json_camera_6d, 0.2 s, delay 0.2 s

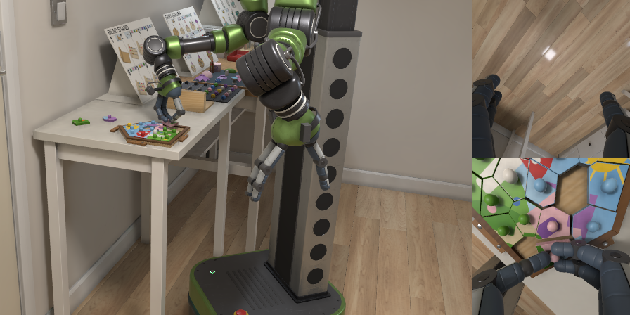R -213 -113 1870, -2 95 31, -72 -23 65, 2, tips 0 -10 129, 12 8 130, -12 10 131. L 99 54 1069, -6 93 35, 92 -8 38, 126, tips 0 75 145, 12 -74 147, -12 -74 147. Base. Camera 589, 6 -93 -35
{"right": {"position": [-0.213, -0.113, 1.870], "rotation": [-0.691, 0.213, -0.691, -0.723, -0.225, 0.653], "gripper": 0.002, "thumb": [0.000, -0.010, 0.129], "index": [0.012, 0.008, 0.130], "middle": [-0.012, 0.010, 0.131]}, "left": {"position": [0.099, 0.054, 1.069], "rotation": [-0.380, -0.347, 0.857, 0.923, -0.084, 0.375], "gripper": 0.126, "thumb": [0.000, 0.075, 0.145], "index": [0.012, -0.074, 0.147], "middle": [-0.012, -0.074, 0.147]}, "base": [0.000, 0.000, 0.000]}

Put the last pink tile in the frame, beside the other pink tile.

{"right": {"position": [-0.214, -0.109, 1.871], "rotation": [-0.685, 0.215, -0.696, -0.729, -0.216, 0.650], "gripper": 0.000, "thumb": [0.000, -0.008, 0.129], "index": [0.012, 0.008, 0.130], "middle": [-0.012, 0.008, 0.130]}, "left": {"position": [0.100, 0.054, 1.069], "rotation": [-0.380, -0.346, 0.858, 0.923, -0.083, 0.376], "gripper": 0.126, "thumb": [0.000, 0.075, 0.145], "index": [0.012, -0.074, 0.147], "middle": [-0.012, -0.074, 0.147]}, "base": [0.000, 0.000, 0.000]}
